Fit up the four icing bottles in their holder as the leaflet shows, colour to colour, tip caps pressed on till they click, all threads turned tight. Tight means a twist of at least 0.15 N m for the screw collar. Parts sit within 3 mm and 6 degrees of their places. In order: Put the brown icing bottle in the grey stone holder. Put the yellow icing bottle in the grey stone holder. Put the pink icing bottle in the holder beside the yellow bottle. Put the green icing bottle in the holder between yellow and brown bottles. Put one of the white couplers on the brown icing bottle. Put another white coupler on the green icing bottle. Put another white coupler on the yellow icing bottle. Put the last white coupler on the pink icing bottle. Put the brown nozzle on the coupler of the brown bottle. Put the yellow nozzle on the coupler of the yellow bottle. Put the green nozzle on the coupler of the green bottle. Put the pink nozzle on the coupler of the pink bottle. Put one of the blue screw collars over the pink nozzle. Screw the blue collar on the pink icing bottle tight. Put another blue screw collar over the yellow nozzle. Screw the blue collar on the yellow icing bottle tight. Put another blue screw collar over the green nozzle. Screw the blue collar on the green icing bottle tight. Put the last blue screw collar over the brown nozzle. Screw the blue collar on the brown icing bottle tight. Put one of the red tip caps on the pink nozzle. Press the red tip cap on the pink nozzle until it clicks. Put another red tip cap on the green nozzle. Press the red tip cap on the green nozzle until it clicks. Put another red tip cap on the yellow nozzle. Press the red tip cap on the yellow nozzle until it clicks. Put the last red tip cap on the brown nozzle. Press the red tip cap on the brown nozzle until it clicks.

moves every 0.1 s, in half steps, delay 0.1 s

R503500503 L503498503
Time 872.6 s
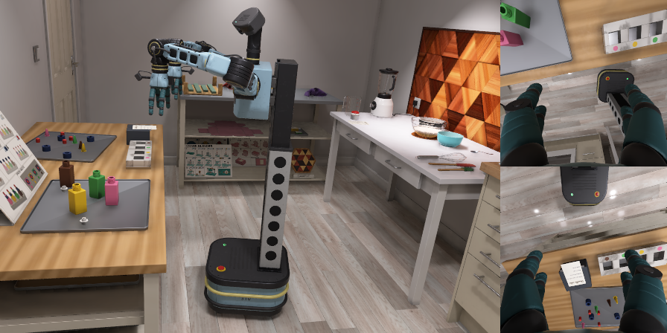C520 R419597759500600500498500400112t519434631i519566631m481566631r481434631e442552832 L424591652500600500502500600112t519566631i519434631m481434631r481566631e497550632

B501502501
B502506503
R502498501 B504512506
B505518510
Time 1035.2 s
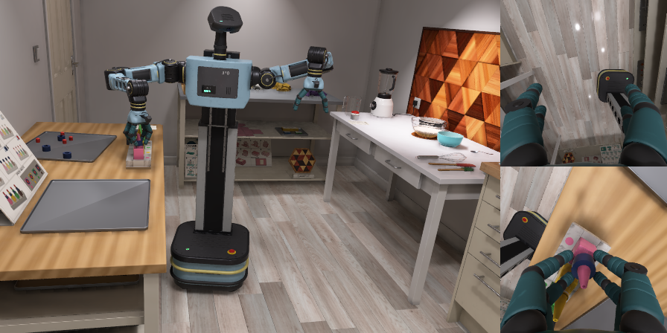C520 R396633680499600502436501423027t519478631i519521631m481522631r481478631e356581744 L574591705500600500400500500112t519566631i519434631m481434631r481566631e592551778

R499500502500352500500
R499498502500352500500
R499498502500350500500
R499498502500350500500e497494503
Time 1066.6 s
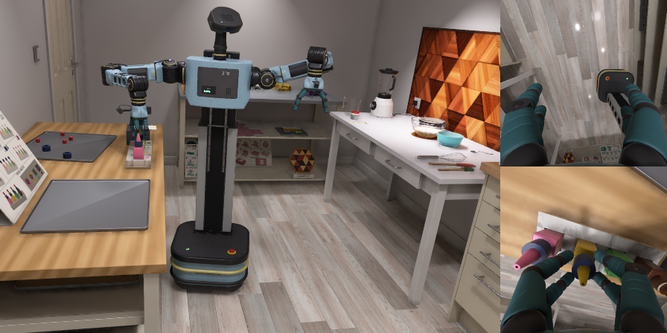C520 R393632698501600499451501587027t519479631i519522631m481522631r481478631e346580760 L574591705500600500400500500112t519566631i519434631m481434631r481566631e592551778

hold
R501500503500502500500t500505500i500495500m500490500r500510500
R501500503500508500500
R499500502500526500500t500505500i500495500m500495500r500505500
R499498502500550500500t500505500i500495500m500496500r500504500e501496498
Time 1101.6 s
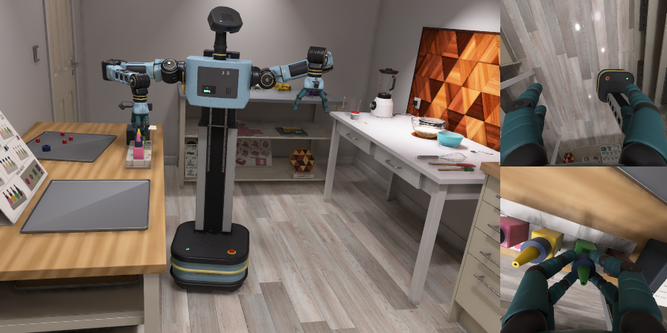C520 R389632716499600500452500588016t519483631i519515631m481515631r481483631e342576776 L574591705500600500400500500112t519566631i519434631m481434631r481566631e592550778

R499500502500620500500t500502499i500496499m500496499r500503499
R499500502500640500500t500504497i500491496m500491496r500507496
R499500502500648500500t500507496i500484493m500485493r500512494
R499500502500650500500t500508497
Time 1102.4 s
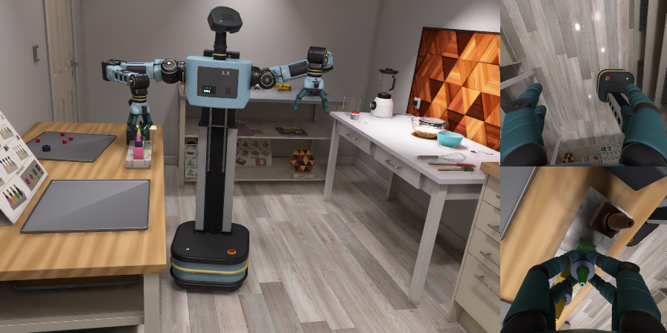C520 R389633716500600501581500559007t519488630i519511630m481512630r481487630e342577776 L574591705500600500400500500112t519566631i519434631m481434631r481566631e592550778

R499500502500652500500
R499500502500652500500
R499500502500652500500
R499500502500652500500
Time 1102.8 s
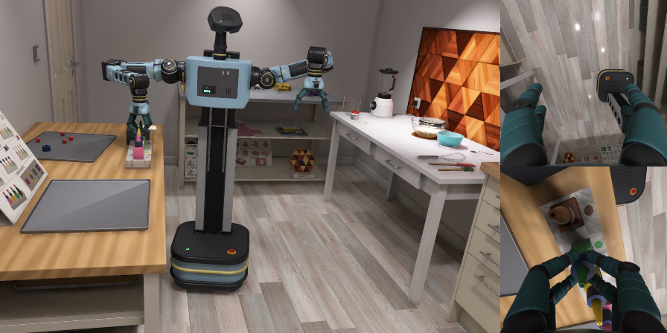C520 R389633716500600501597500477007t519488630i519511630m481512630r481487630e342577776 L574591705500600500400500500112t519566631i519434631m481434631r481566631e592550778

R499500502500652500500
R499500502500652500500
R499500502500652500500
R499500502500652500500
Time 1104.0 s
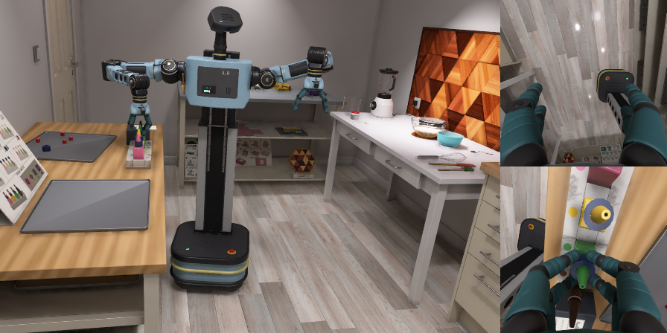C520 R389633716500600500405500469007t519488630i519511629m481512630r481487630e342577776 L573591705500600500400500500112t519566631i519434631m481434631r481566631e592550778

R501500503500644500500
R501500503500606500500
hold
hold
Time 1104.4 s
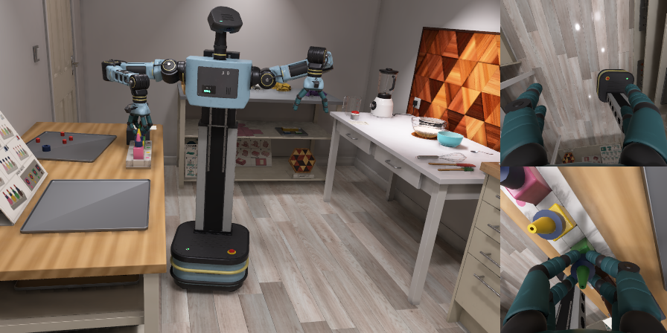C520 R389633716500600500412500547007t519488630i519511629m481512630r481487630e342577776 L573591705500600500400500500112t519566631i519434631m481434631r481566631e592550778

hold
hold
hold
R499500502500496500500t499504498i500491496m500489496r500510496
R499500502500488500500t499499500i500499499m500497499r500503499
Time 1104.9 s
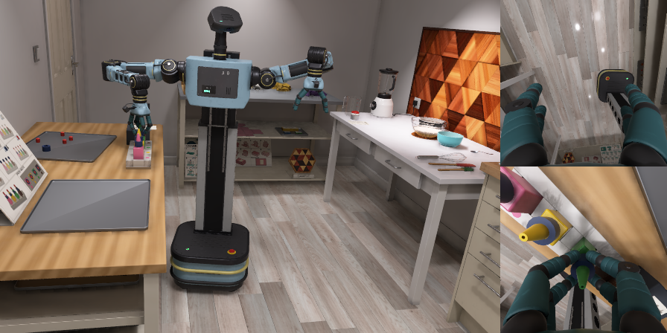C520 R389633716500600500416500555007t519488630i519511629m481512630r481487630e342577776 L574591705500600500400500500112t519566631i519434631m481434631r481566631e592550778

R499500502500462500500t499493501i500508501m500506501r500495501
R499500502500430500500t499491501i500510501m500509501r500492501
R499500502500394500500t499491501i500511502m500510501r500492501
R499500502500370500500i500508501m500507500
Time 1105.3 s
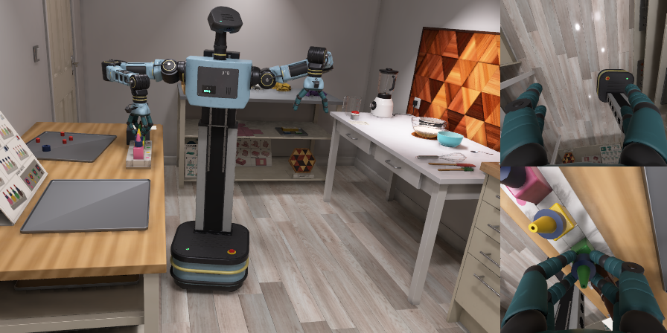C520 R389633716499600500406500533021t518481631i519518630m481518631r481482631e342577776 L574591705500600500400500500112t519566631i519434631m481434631r481566631e592550778

R499498502500358500500t500499500i500503500m500502500r500497500
R499498502500352500500r500499500
R499498502500352500500i500499500
R499500502500352500500
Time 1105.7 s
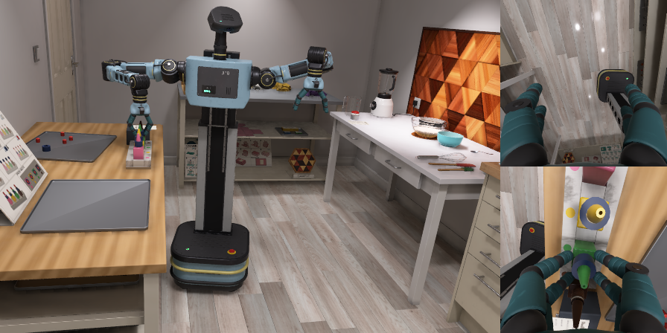C520 R389633716500600500410499455028t518478631i519522631m481522631r481478631e342577776 L574591705500600500400500500112t519566631i519434631m481434631r481566631e592550778

R499500502501352498500
R499500502501350498500
R499498502501350498500
R499498502500350500500
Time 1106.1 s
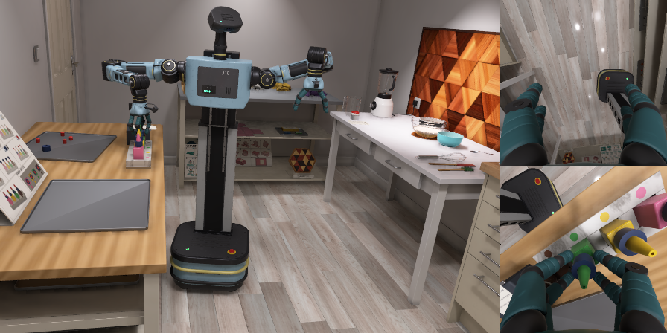C520 R389633716500600500474500403027t518478631i519522631m481522631r481478631e342577776 L574591705500600500400500500112t519566631i519434631m481434631r481566631e592550778

R499498502500352500500
R499500502500352500500
R499500502500352500500
R499500502500350500500
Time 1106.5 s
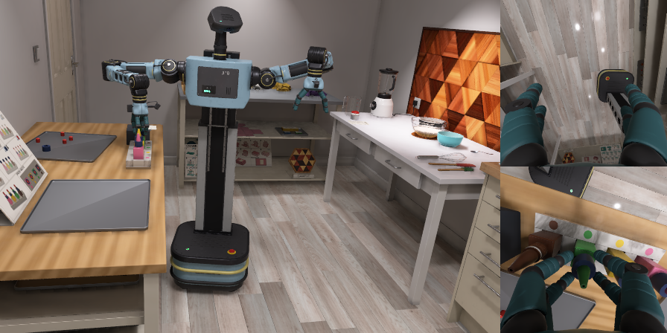C520 R389633716501600500555500417027t518478631i519522631m481522631r481478631e342577776 L574591705500600500400500500112t519566631i519434631m481434631r481566631e592550778

R499498502500350500500
R499498502500350500500
R499498502500352500500
R499500502500352500500
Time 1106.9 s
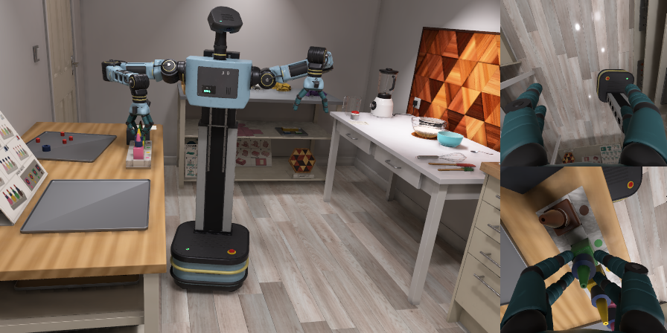C520 R389633716500600501599500487027t518478631i519522631m481522631r481478631e342577776 L574591705500600500400500500112t519566631i519434631m481434631r481566631e592550778

R499500502500352500500
R499500502500350500500
R499498502500350500500
R499498502500350500500
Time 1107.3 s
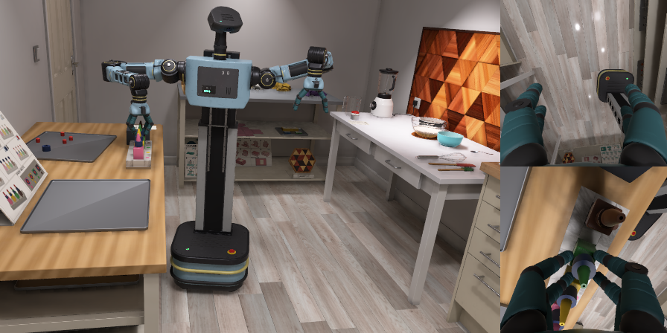C520 R389633716500600501576500565027t518478631i519522631m481522631r481478631e342578776 L574591705500600500400500500112t519566631i519434631m481434631r481566631e592550778

R501498503500352500500
R501500503500352500500
R499500502500352500500
R499500502500358500500
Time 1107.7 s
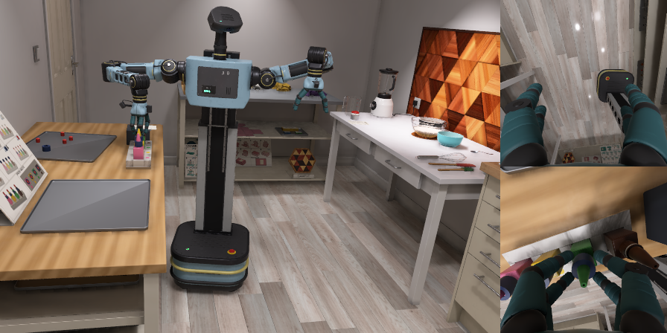C520 R389633716499600501501499600027t518478631i519522631m481522631r481478631e342578775 L574591705500600500400500500112t519566631i519434631m481434631r481566631e592550778

R499500502500398500500
R499498502500444500500
hold
hold
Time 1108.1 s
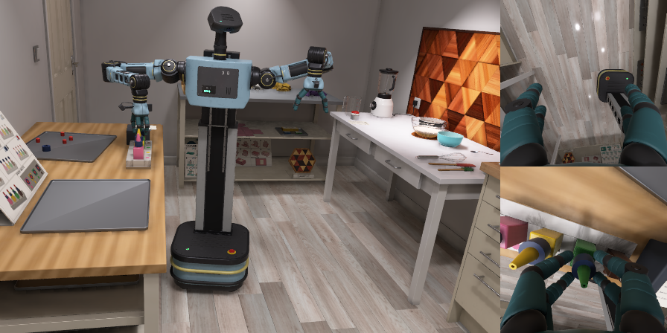C520 R389633716499600500449499586027t518478631i519522631m481522631r481478631e342578775 L574591705500600500400500500112t519566631i519434631m481434631r481566631e592550778

R499500502
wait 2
R499500502498502499500t500505500i500495500m500495500r500506500
R499500502498508499500t500509500r500510500
R499500502500526500500t500504500i500495500r500505500
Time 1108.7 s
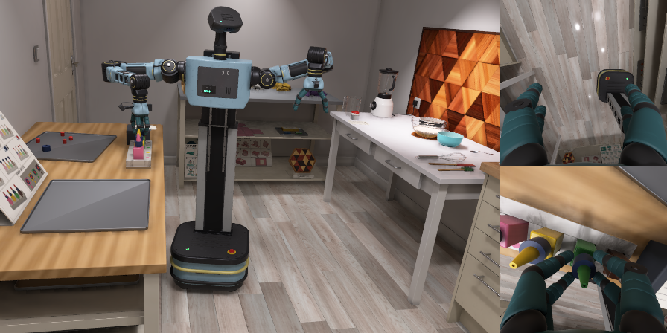C520 R389633715499600500449499586023t518481631i519520631m481520631r481480631e342578775 L574591705500600500400500500112t519566631i519434631m481434631r481566631e592550778

R499500502500550500500t500504500i500495500m500495500r500505500
R499500502500586500500t500503500i500495500m500495500r500503500
R499500502500618500500t501500500
R499500502500640500500t500503499i500496498m500495498r500505498
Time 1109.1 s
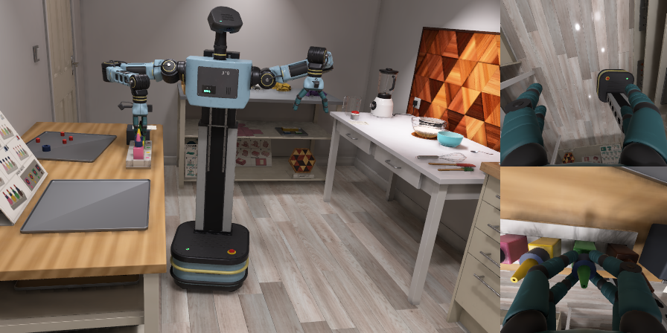C520 R389633715499600500478500598013t518486631i519515631m481515631r481486631e342578775 L574591705500600500400500500112t519566631i519434631m481434631r481566631e592550778

R499500502500650500500t500506497i500491496m500491496r500510496
R499500502500652500500t500509496i500487494m500487494r500514494
R499500502500652500500
R499498502500652500500t500508497i500487495m500488495r500513494
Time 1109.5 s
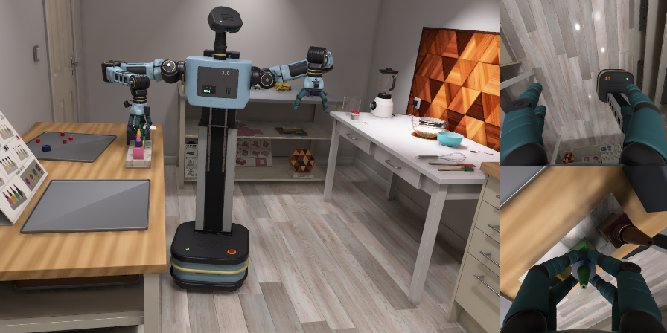C520 R389633715500600501558500582008t519488630i519513630m481513630r481488630e342578775 L573591705500600500400500500112t519566631i519434631m481434631r481566631e592550778

R501498503500652500500t500507498
R501498503500652500500
R501498503500652500500
R499500502500652500500t499506498m500488495r500513494
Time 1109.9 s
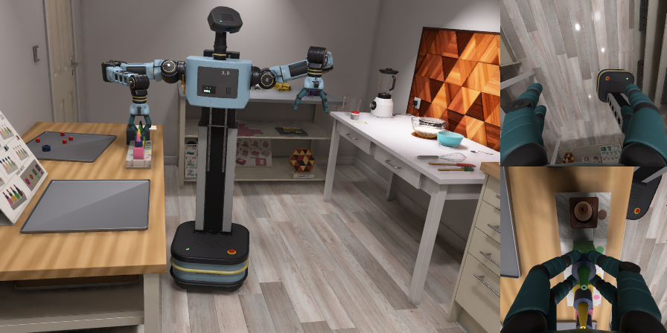C520 R389633716500600501600500509007t519489630i519512630m481512630r481489630e342578776 L573591705500600500400500500112t519566631i519434631m481434631r481566631e592550778

R499500502500652500500
R499500502500652500500
R499498502500652500500
R499500502500652500500
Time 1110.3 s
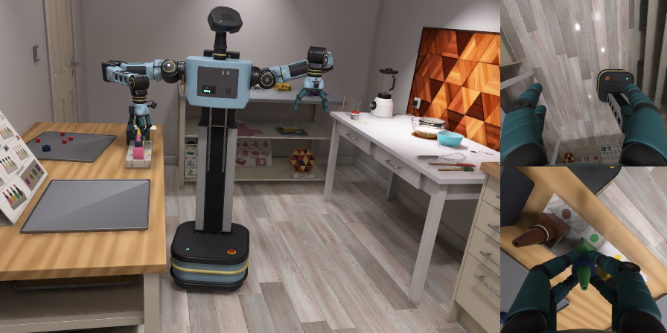C520 R389634716500600501572500430007t519489630i519512630m481512630r481489630e342578776 L574591705500600500400500500112t519566631i519434631m481434631r481566631e592550778

R499500502498652499500
R499500502498652499500
R499498502500652500500
R499500502500652500500
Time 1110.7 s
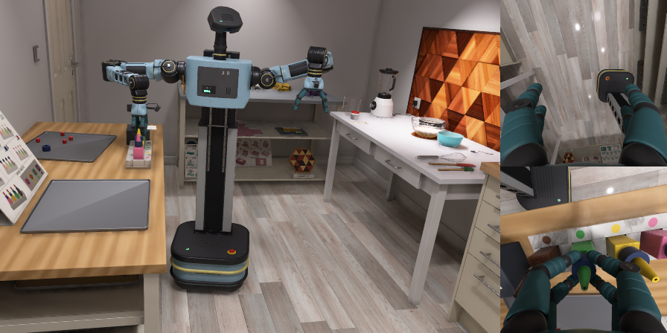C520 R389634716501600500493500400007t519489630i519512630m481512630r481489630e342577776 L574591705500600500400500500112t519566631i519434631m481434631r481566631e592550778

R499500502500652500500
R501500503499652502500
R501500503499652502500
R499500502500652500500
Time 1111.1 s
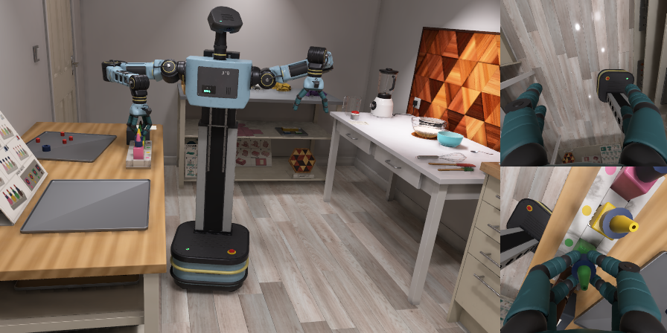C520 R389634716500600500420500440007t519489630i519512630m481512630r481489630e342577776 L574591705500600500400500500112t519566631i519434631m481434631r481566631e592550778

R499500502498652499500e499496497
R499500502498652499500
R499500502499644502500
R499500502500606500500
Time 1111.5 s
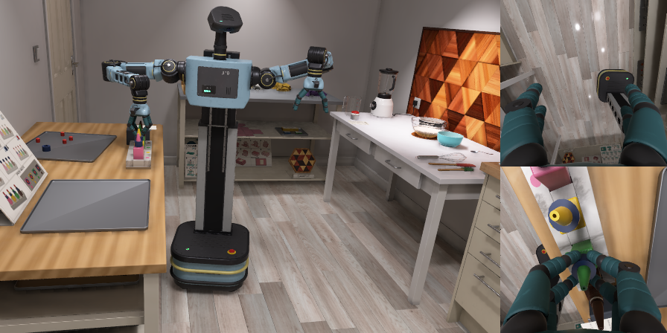C520 R389634716500600499402500522007t519489630i519512630m481512630r481489630e342577776 L574591705500600500400500500112t519566631i519434631m481434631r481566631e592550778

hold
hold
hold
hold
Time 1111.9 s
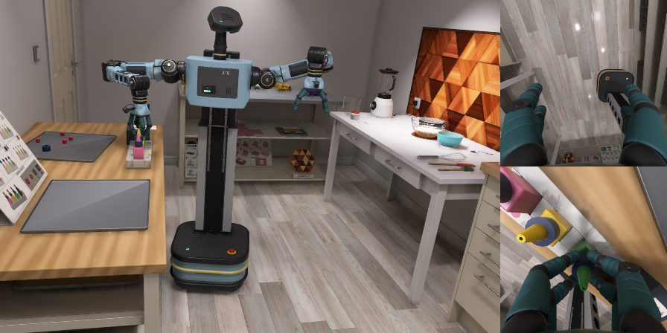C520 R389634716500600500416500555007t519489630i519512630m481512630r481489630e342577776 L574591705500600500400500500112t519566631i519434631m481434631r481566631e592550778

hold
R499498502500496500500t500503499i500493498m500494498r500507498
R499498502500488500500t500499500i500499500m500501500r500499500
R499498502500462500500t500498500i500502500m500502500r500498500
R499500502500428500500t500496500i500504500m500504500r500496500
R499500502500394500500t500493500i500507500m500507500r500493500
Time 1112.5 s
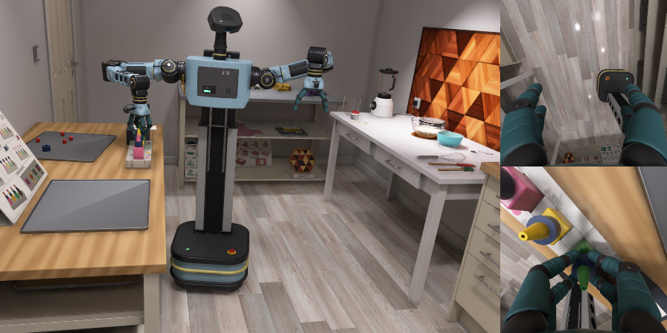C520 R389634716499600500413500549010t519487630i519513631m481514630r481487631e342577776 L574591705500600500400500500112t519566631i519434631m481434631r481566631e592550778

R499500502500370500500t499491501i500508500m500509501r500491500
R499498502500356500500t499492501m500509501r500493500
R499498502500350500500t500497500i500503500m500503500r500497500
R499498502500348500500t500499500
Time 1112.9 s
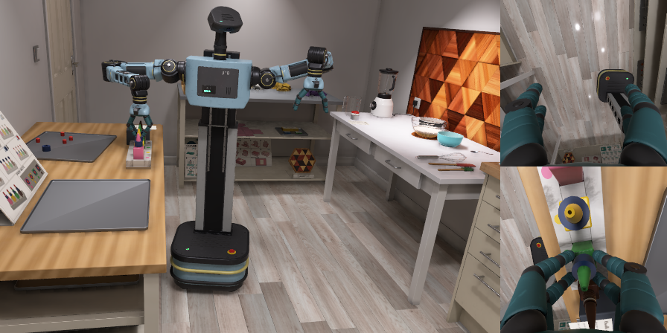C520 R389634716500600500401500485026t519479631i519521631m481521631r481479631e342577776 L574591705500600500400500500112t519566631i519434631m481434631r481566631e592550778

R499500502500348500500t500501500m500499500
R499500502500348500500
R499500502500348500500
R499498502501348498500
